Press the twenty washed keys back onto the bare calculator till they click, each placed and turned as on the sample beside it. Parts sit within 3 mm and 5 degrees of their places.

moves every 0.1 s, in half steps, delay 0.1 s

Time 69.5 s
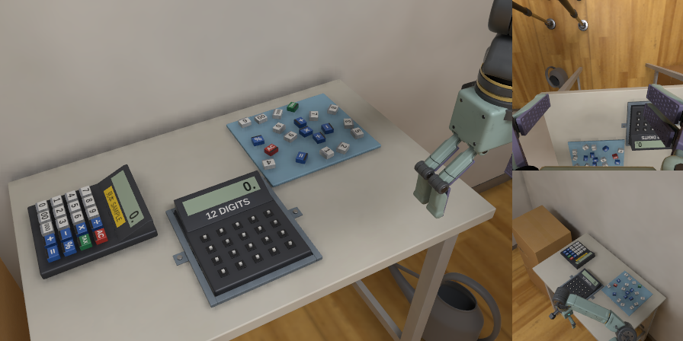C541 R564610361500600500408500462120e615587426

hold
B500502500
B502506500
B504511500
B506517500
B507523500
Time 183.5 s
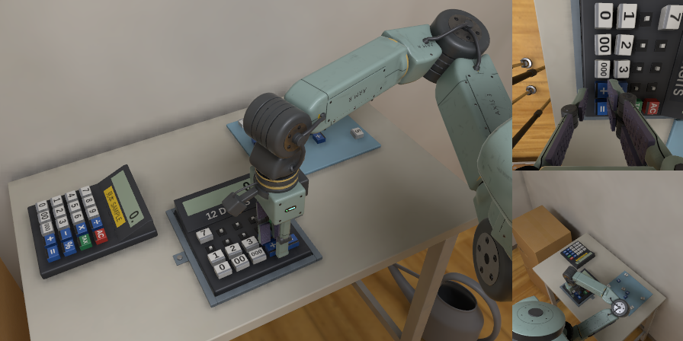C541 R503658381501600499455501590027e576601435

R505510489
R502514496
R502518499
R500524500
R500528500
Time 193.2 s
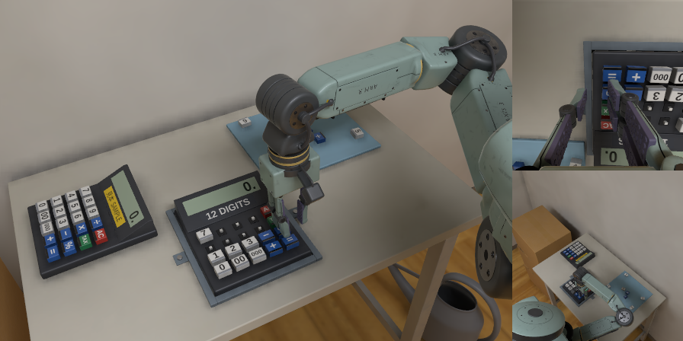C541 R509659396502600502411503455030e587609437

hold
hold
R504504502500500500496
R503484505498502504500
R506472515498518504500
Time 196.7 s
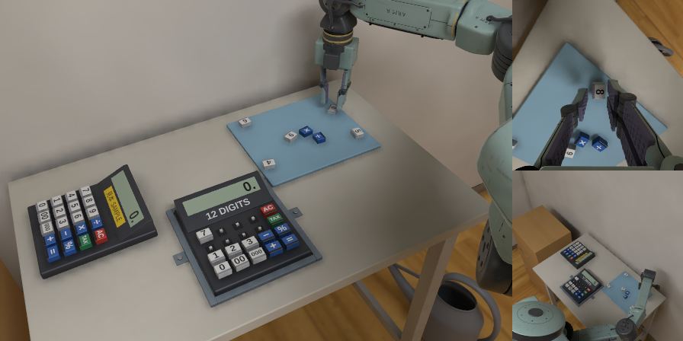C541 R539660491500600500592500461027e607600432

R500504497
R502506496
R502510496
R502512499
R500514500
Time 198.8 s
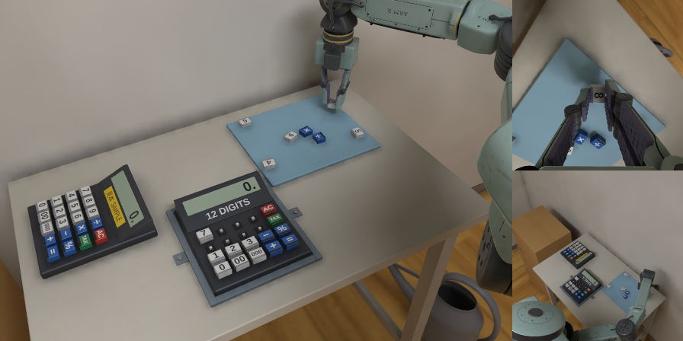C541 R537657488500600500595500468020e607597430

R438486402498428494500e491514509
R425500387498416494500e484518512
R421502382501412494500
R419500376501410494500
R421500375501410494500
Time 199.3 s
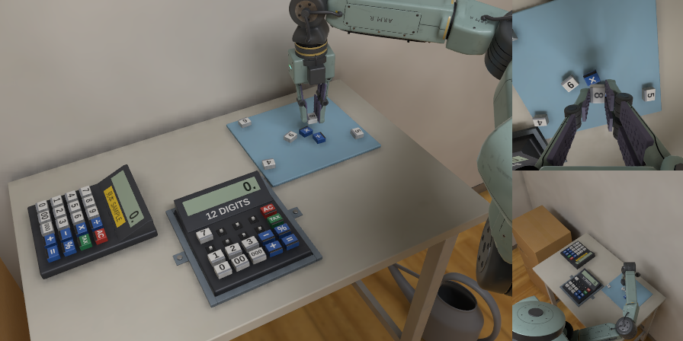C541 R520653461505600503594494535020e602598432

R420498377501410494500
R419498376502408496500
R423498378502412496500
R423500378503412498500
R423500378504412499500
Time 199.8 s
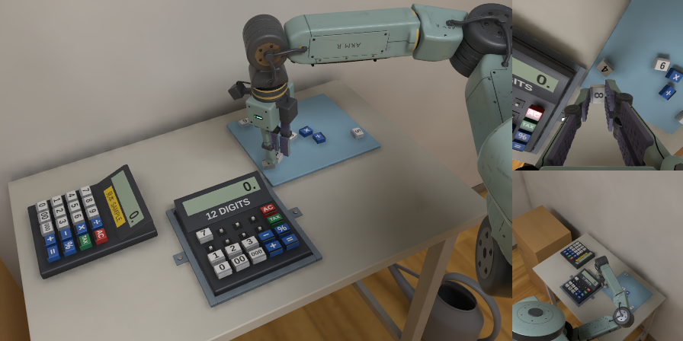C541 R500653429505599510539489591020e584598434

R423502378504412499500
R428504384503414500500
R433508395504422502500
R449516421502440503500
R467522447501460502500
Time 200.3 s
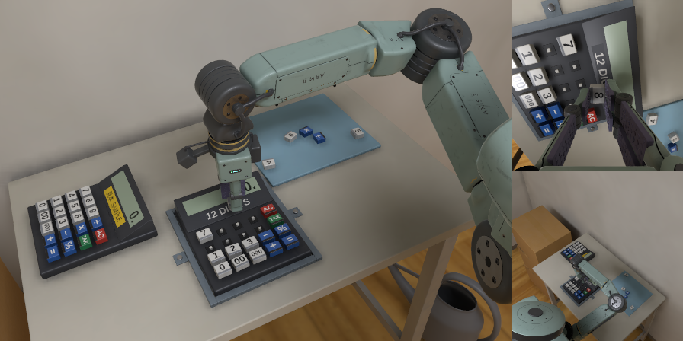C541 R481654400495599515467485593020e563599432

R484524474e480522502
R494522492500494500500
R500514500
R501506502
hold
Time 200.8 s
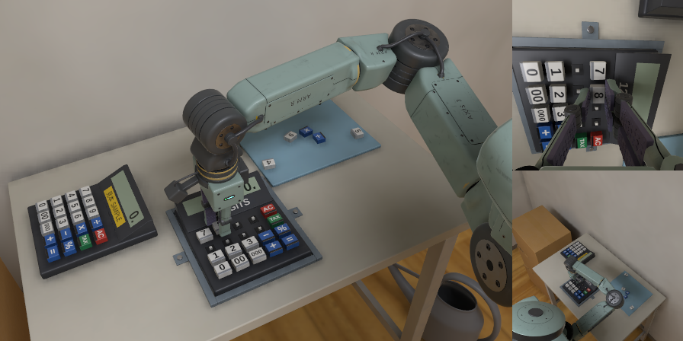C541 R478659395493599514455484588020e560602432

hold
R500504500
R500506500
R500506500
hold
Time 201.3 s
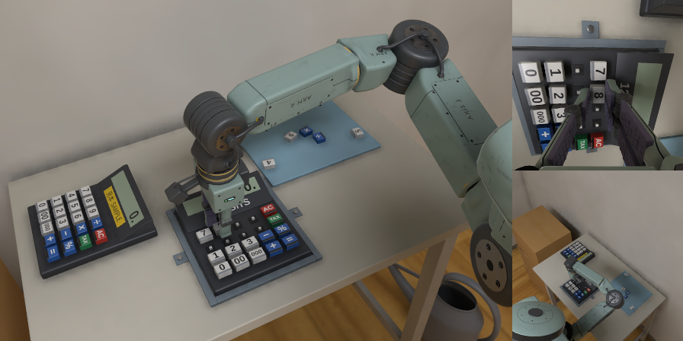C541 R478660395493599514456484588020e560603432

hold
R498502501500500500510
R498502501500500500506
hold
R500500500
hold
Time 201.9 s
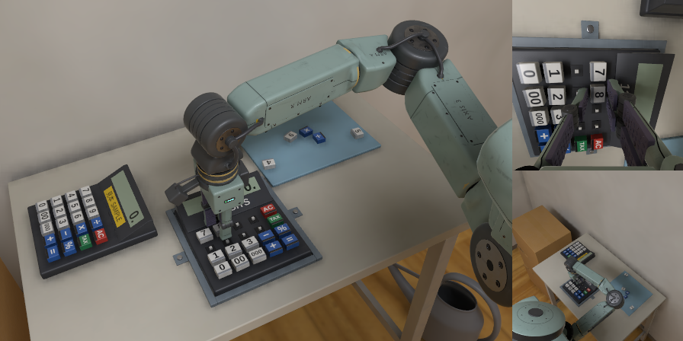C541 R478660395493599514456484588026e560603432

hold
hold
R500490503490500497500
R500482500481500491500
R506486491475500489500
R511496477474500487500
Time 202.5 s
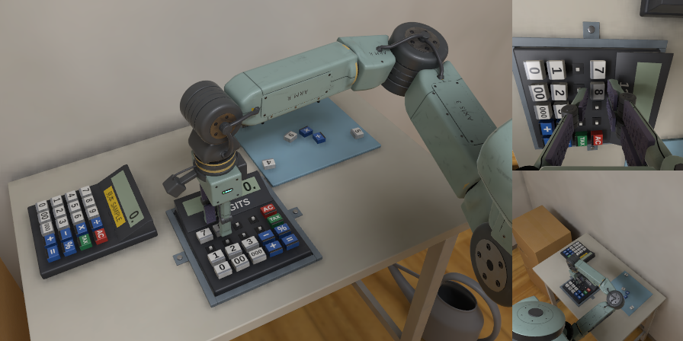C541 R479658395498600503455496589026e560605433

R511506480481500491500
R505510489
R502516496499500498500
R500518500
R500522500
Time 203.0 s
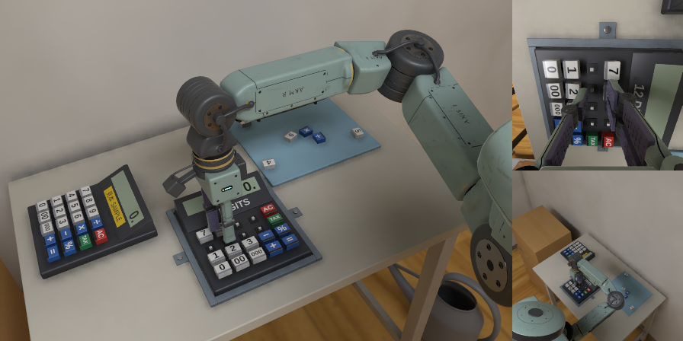C541 R480659392502600496455504589026e560607433

R500528500
hold
hold
R502506499502500499500
R503486500506502501500
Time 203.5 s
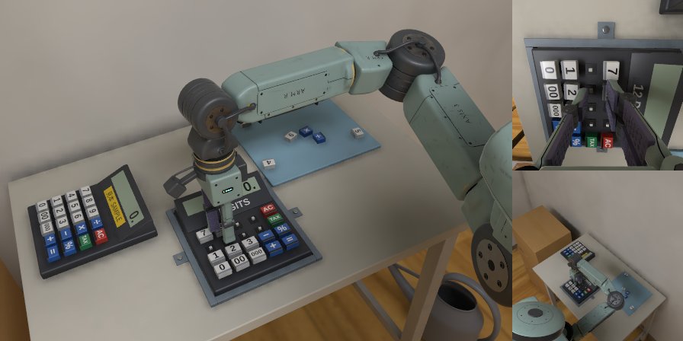C541 R480659392501600498455502589026e560607433

R507472517506518501500
R515468536503538500500
R526482560500562500500
R534494579498582501500
R538500588500594500500
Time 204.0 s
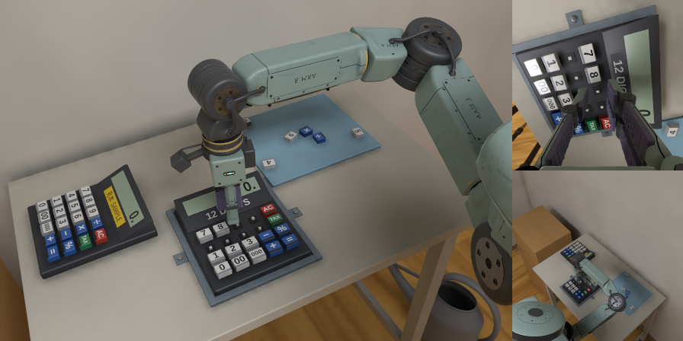C541 R485654403500600500495500600026e570601434

R540500592500598500500
R540500594500600500500
R542500598500604500500e560486499
R542500593500602500500e551512506
R542500593500600500500e543518506
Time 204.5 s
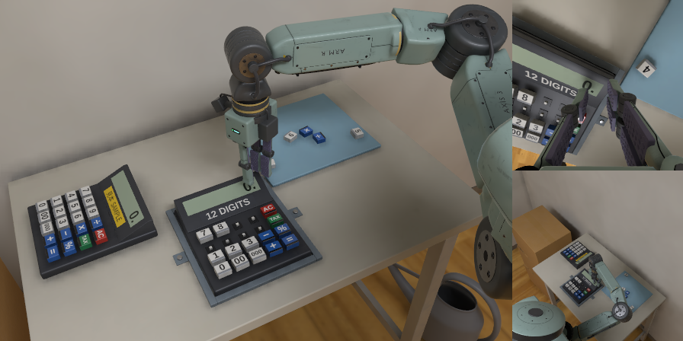C541 R495654428499600500576500565026e586599434

R541502593500600500500e539504499
R541500596502604499500e534488493
R542498593502600499500
R542502593500600500500
R538516588500596500500
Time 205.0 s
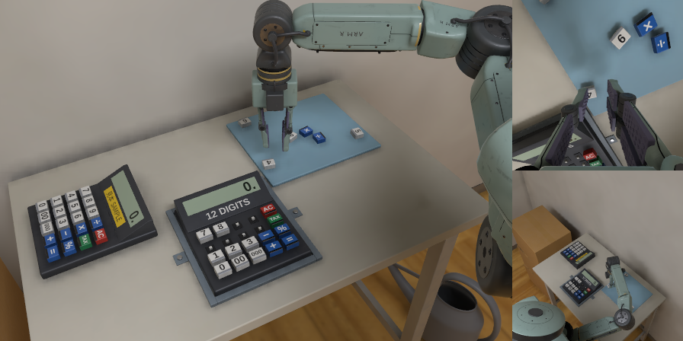C541 R506655452500600500598500481026e595598433

R535528581502586499500e516528508
R528530564502568499500e511536512
R517524542500546500500
R509512520502524499500
R502504506
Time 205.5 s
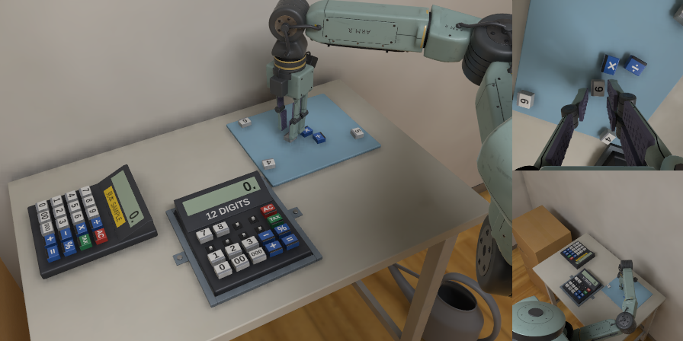C541 R512660466500600500575500434026e597603435

hold
hold
R500510497
R500518497500498500500
R500522497
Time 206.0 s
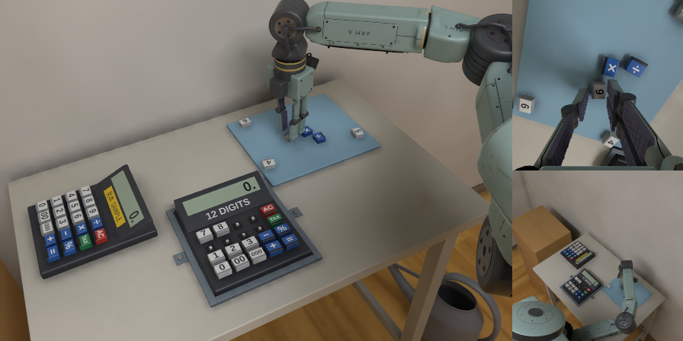C541 R512662466500600500575500434026e597603435

R500516500
hold
hold
hold
R500500500500500500490
hold
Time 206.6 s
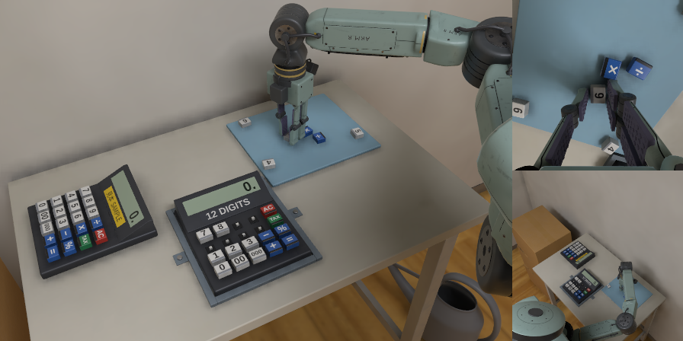C541 R512664466500600500575500434026e597604435

hold
hold
hold
R500500500500500500494
R500490500
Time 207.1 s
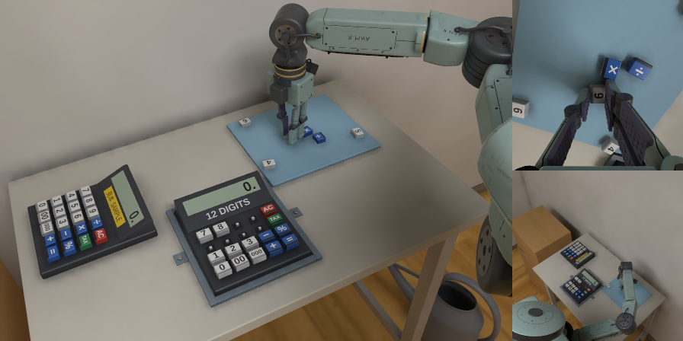C541 R512664466500600500575500434020e597604435

R500476500
R497460492500490500500
R491454477500472500500
R482460457499450498500
R473472438497428495500
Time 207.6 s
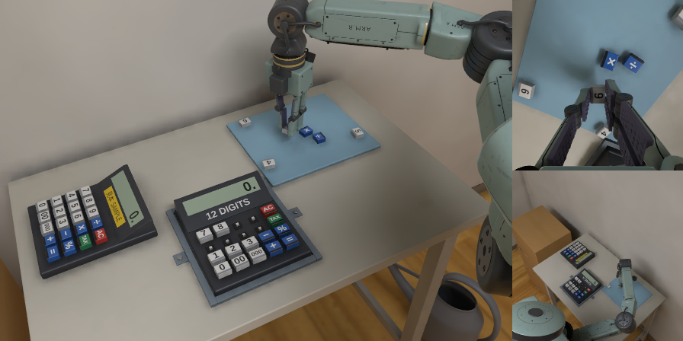C541 R511655461501600500586500449020e596600434

R467484423498410494500
R465492417498400494500
R465496417498400494500
R465500412500398493500
R465500412501398494500e462510505
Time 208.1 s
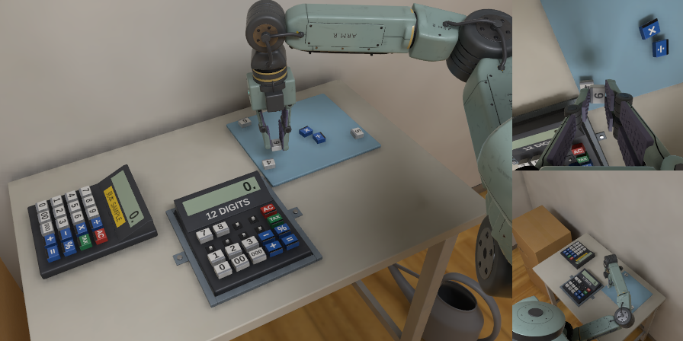C541 R501653438506600503591493541020e588601435

R466500414502398496500e460516506
R465500417502400496500
R467502415504400495500
R468502413505398497500
R467502415504400499500
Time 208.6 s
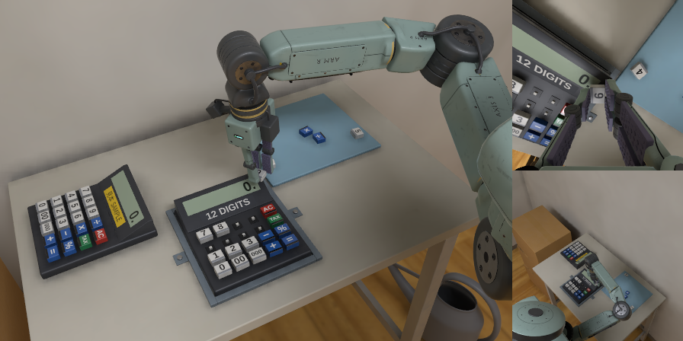C541 R493653418504599511533488594020e577603435

R467506415504402499500
R470510423504410499500
R475514434503422500500
R482516454501444502500
R490520473501466502500
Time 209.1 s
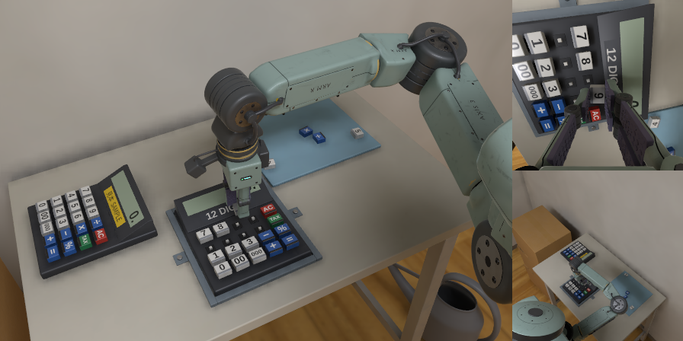C541 R486656400494599515462484591020e568606435

R496522488500486500500
R500516497
R500508500498500501500
hold
R500500500500500500500
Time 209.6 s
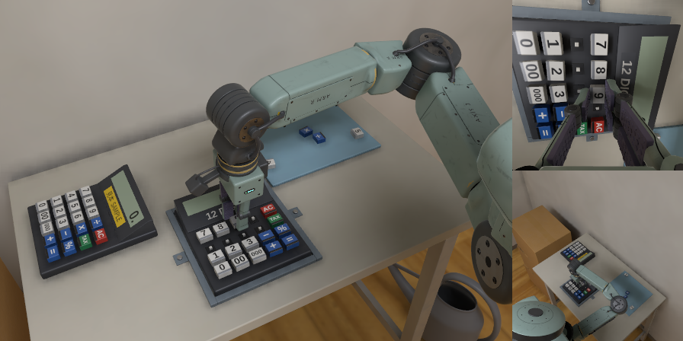C541 R486659398493599514456484588020e568608435

hold
R498502501
R498506501
R498508501
hold
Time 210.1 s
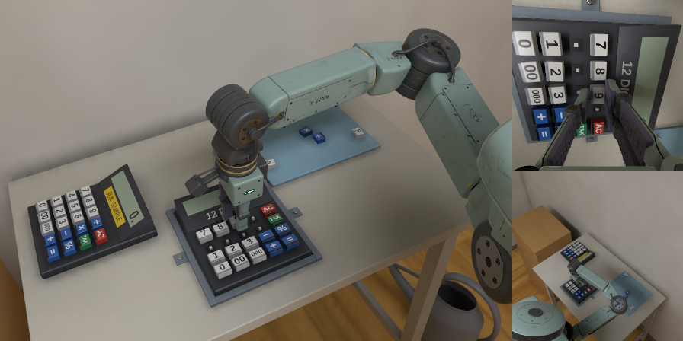C541 R486660399493599514456484588020e567608435

hold
R500502500500500500510
R500500500500500500506
hold
hold
hold
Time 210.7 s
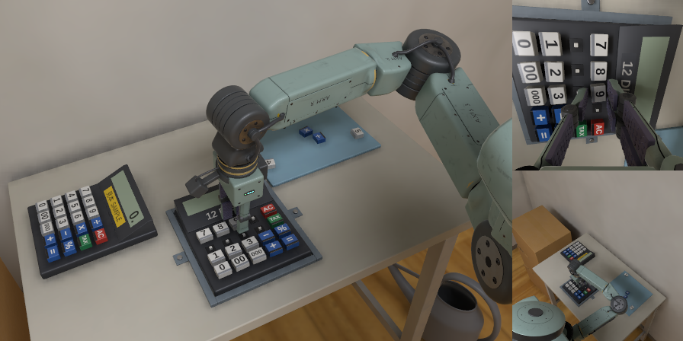C541 R486660399493599514456484588026e568608436

hold
R500490503492500496500
R498482501483500490500
R505486489474500487500
R511498477474500487500e491528504
R511506480481500491500
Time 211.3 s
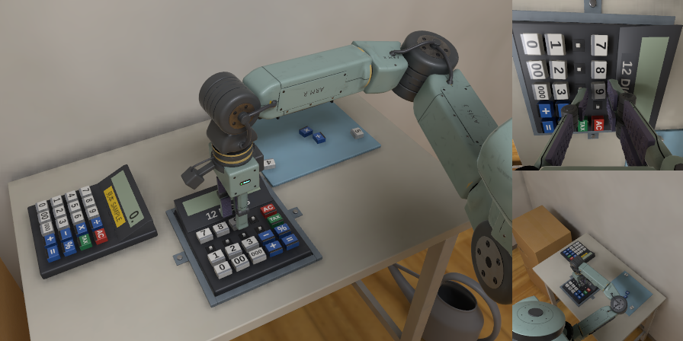C541 R486658397500600501455499589026e567612436

R505510489
R502514496
R502518499
R500522500
R500528500
